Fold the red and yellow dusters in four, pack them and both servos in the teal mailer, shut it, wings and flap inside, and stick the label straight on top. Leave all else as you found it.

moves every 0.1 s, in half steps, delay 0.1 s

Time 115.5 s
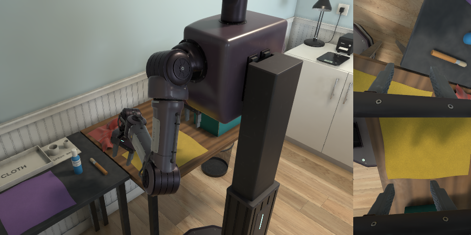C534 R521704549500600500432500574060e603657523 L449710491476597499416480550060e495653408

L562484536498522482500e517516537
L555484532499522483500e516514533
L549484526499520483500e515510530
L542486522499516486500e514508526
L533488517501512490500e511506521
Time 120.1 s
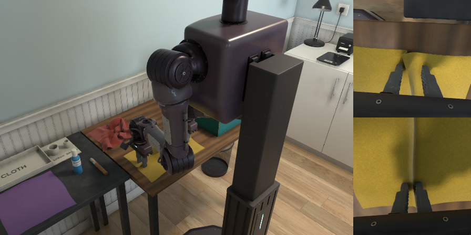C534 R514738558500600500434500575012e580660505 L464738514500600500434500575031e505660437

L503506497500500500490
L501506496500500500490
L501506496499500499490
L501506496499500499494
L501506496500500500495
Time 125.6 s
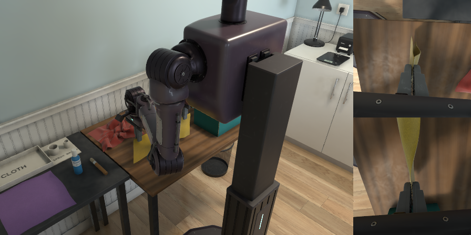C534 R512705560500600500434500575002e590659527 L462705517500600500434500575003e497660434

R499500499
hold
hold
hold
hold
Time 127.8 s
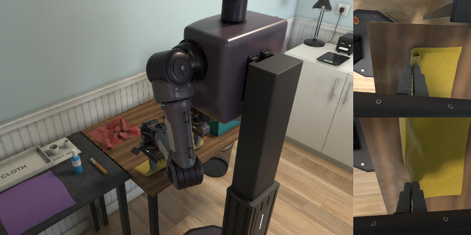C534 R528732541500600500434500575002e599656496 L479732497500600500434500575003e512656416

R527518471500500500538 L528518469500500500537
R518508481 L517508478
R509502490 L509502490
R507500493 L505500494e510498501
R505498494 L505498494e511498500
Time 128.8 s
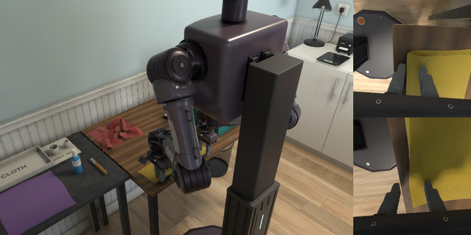C534 R535734533500600500434500575040e604651488 L486734489500600500434500575030e516652409

R500458497500498500540 L497452497499500499460
R491472495500484500500 L470448491
R480486492500470500500 L441442487
R471494493500464500500 L431440486
R471494490500464500500 L429438486
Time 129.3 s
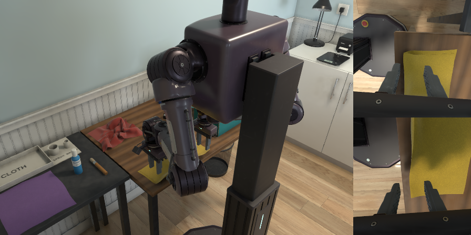C534 R533725532500600500426500567040e610653499 L480720487500600500434500575040e514651406

R473494491500462500500 L427438485
R473492491500462500500 L429438483
R473492491500464500500 L430438485
R473494491499464501500 L434442486
R474494490497464500500 L461466492
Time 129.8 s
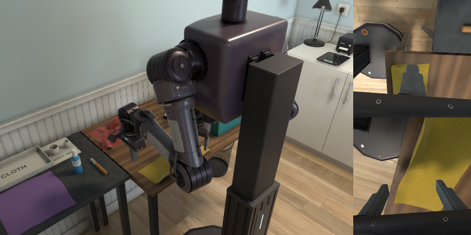C534 R525723529500600501407500536080e608656509 L459702483501600500434500575000e516654414

R474492490500464500500 L490490496
R474492490500464500500
R473492491500464500500
R473492491499464501500
R473494491499464501500
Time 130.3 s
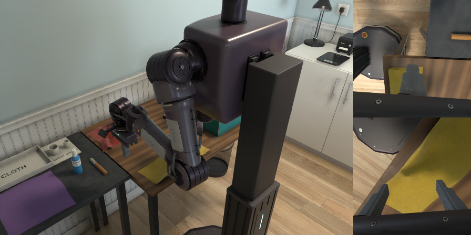C534 R517722527500600500400500502080e603657514 L454698482500600500434500575000e514655417

R473494491500464500500
R473492491500462500500
R473492491500462500500 L501498499
R474494490500464500500
R474492490499464501500
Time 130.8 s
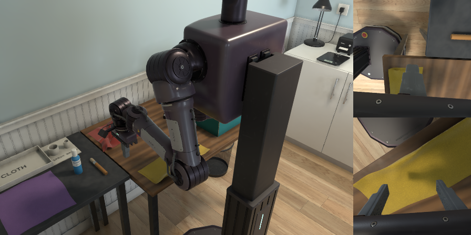C534 R509720525501600500406501466080e597659516 L454698482500600500434500575000e514655417

R473492491499464501500
R474494493500464500500
R476494491500466500500
R486494495500480500500
hold
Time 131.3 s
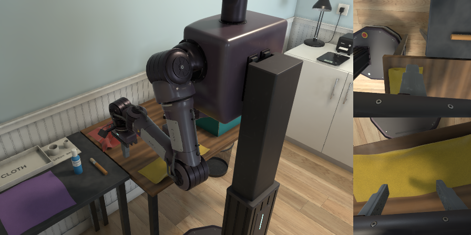C534 R501718522500600500423500436080e591660517 L454698482500600500434501575000e514655417

hold
R501500499500500503500
hold
R507520504500500500500
R516556509
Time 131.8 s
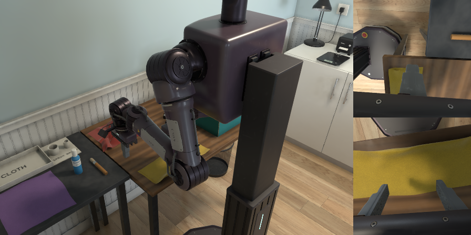C534 R501718522500600500425500434080e591660517 L454698482500600500434500575000e514655416

R517576508
R510572504
R504556501
R503538500
R503522500
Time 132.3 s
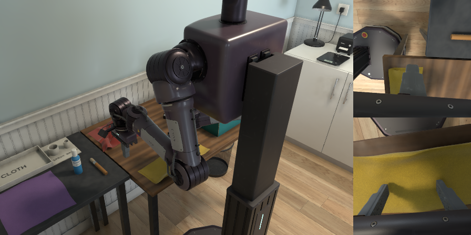C534 R503736524500600500425500434080e590660512 L454698482500600500434500575000e514655417

hold
hold
R504508498500500500490
R504508498500500500490
R506508500500500500490
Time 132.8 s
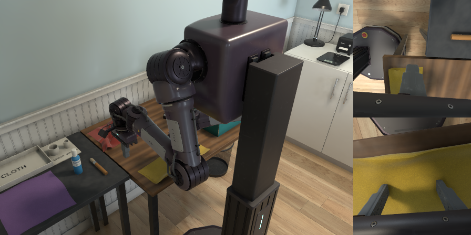C534 R503737524500600500425500434080e590660512 L454698482500600500434500575000e514655417

hold
hold
R504508498499500499490
R504508498499500499490
R506508500500500500490
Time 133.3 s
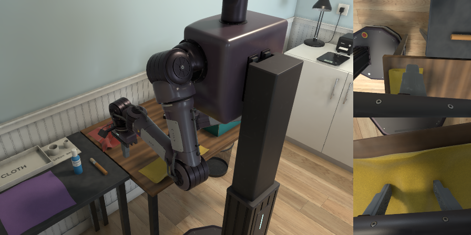C534 R503737524500600500425500434070e589660512 L454698482500600500434500575000e514655417

R506508500500500500490
R506508497500500500490
R506508497500500500490
R506508500500500500490
R506508500499500499490
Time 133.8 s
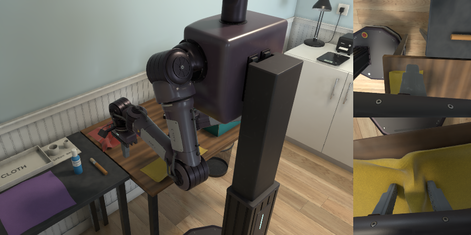C534 R503737524500600500425500434051e590660512 L454698482500600500434500575000e514655417

R506508500499500499490
hold
hold
R507508498500500500490
R506508497500500500490
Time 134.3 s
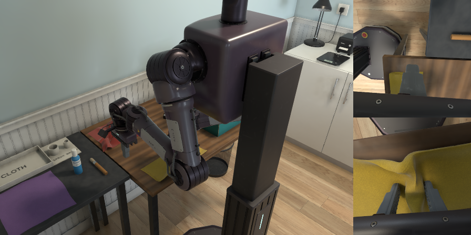C534 R503737524500600500424500434035e589660512 L454698482500600500434500575000e514655417

R506508497500500500490
R506508497500498500490
R504508498499498499490
R504508498499500499490
R504508498500500500493
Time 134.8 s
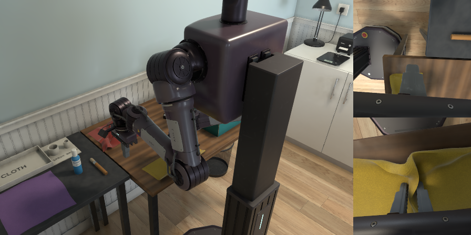C534 R503737524500600500425500434013e589660512 L454698482500600500434500575000e514655417

R504508498500500500493
hold
hold
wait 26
R504468498507500504500
R503430500513500509500
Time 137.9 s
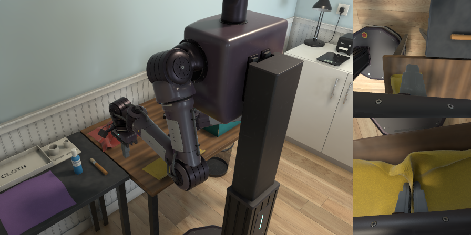C534 R503737524500600501425500434004e590660512 L454698482500600500434501575000e514655417

R500410500515500514495
R504408498515500514500
R503408500515500514500
R501408499513500512500
R501408499513500512500
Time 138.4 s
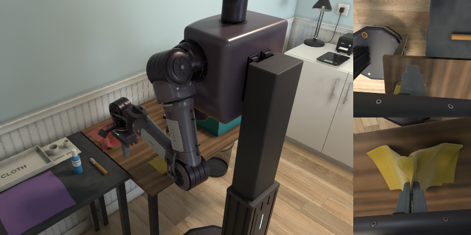C534 R503712524487598515425500434003e598658530 L454698482500600500434500575000e514655417

R501414499513500512500
R503448500509500505500
hold
R503498497500500500500
hold
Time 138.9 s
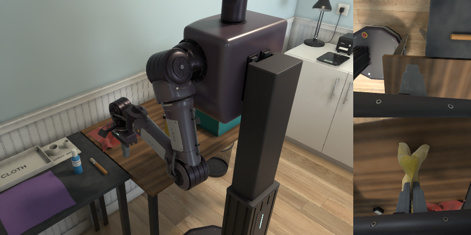C534 R503698524481596522425500434003e595652548 L454698482500600500434501575000e514655416

hold
hold
R524490533504500504500
R547480565509498508500
R556474575510496509500
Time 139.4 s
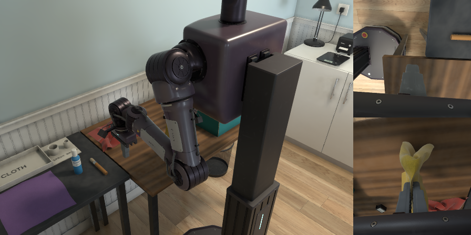C534 R506697529479595524425500434003e598651550 L454698482500600500434501575000e514655416

R556474575512498511500
R553476573512498511500
R548478569510498509500
R542478560509498508500
R538480556510498507500
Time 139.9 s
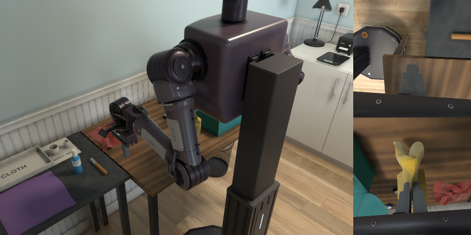C534 R521690549469590532427499432003e623640548 L454698483500600500434501575000e514655417

R535482554510498507500
R535482557509498508500
R539484558507500507500
R545488560509500505500
R546494562507500504500
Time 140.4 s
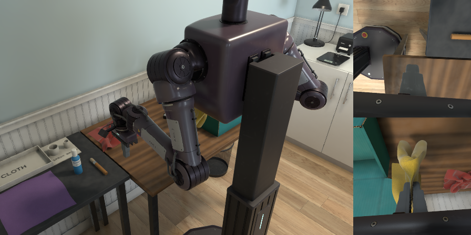C534 R531685565463585538428499430003e632640506 L454698482500600500434500575000e514655417

R551500560506500503500
R554508563
R555516561
R555522559
R549526556497500497500
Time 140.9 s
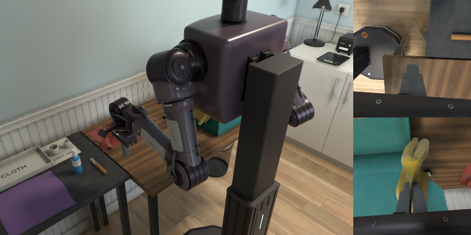C534 R545687582461583541428500430003e613648487 L454698482500600500434501575000e514655417

R543532551494500495500
R539540544491500492500
R534546540490500491500
R531548537490500488500
R530550533490500488500
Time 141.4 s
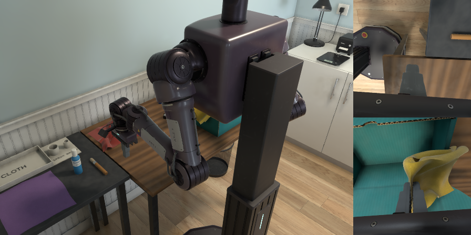C534 R556699596466588534428500430003e612653503 L454698483500600500434501575000e514655417

R528550531490500488500
R528550531490500488500
R530550533488500489500
R530550533488500489500
R528550531490500488500
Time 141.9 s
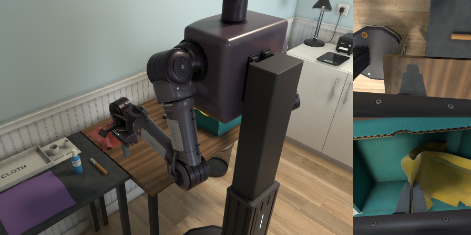C534 R564713605476594524428499430003e612654517 L454698482500600500434500575000e514655417

R525546529491500489500
R524540524493500490500
R521536519495500493500
R519534515496500496500
R516536512496500496500
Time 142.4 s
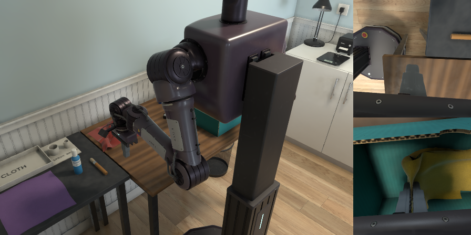C534 R570726613484597516428500430003e611653529 L454698483500600500434501575000e514655416

R515530514498500496537
R509516508
L500500497
R501496499
hold
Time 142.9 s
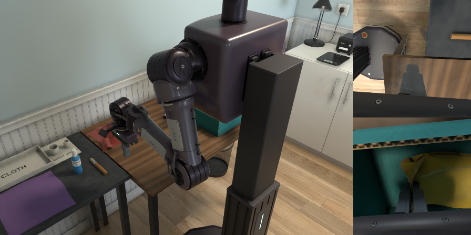C534 R573731616486598514428500430010e611653534 L454698483500600499434501575000e514655416

hold
hold
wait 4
R498496496
hold
hold
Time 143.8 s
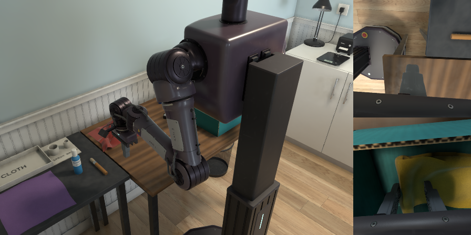C534 R573731615486598515428500430040e611653534 L454698483500600500434501575000e514655416

hold
R501496499
hold
R503496500
R503490500
R504460496503500503500
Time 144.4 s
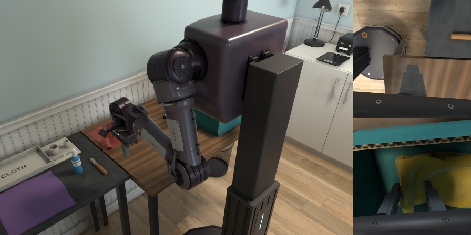C534 R573730616486598514428500430040e611652534 L454698483500600500434501575000e514655416

R505428491506500505500
R508412488506500505500
R507412487505500507460e508498494
R499422483505502507500e526488502
R487434472503508506500e540480501
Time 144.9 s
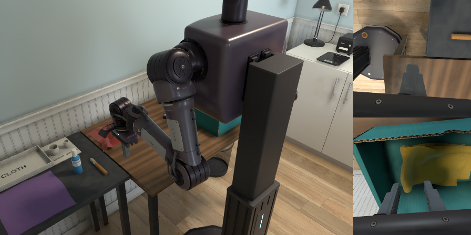C534 R575710614481596520428500431040e613652530 L454698482500600500434501575000e514655416

R464454451499516507500e542480493
R443476432495524509500e539480490
R433488422493530507500e536478493
R427492420493530507500e530478500
R426492418493530507500e521484506
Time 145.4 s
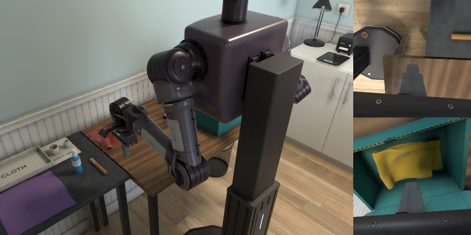C534 R562702598480596522415494447000e624647528 L454698482500600500434501575000e514655417

R427492417492530509500e497502497
R430494417492532509500e472524480
R429492418493532507500
R427492420493530507500
R427492420493530507500e440534453
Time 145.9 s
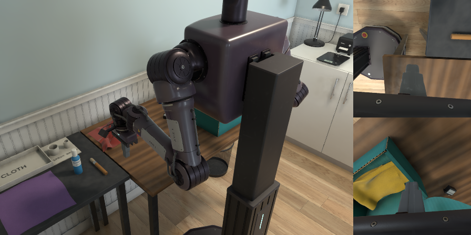C534 R541700575480596521404485475000e621649525 L454698482500600500434500575000e514655417

R427492420493530507500e442530433
R427492420493530507500e468514449
R429494418493530507500e494504497 Le497502497
R434494424493528507500
R463496455496518504500
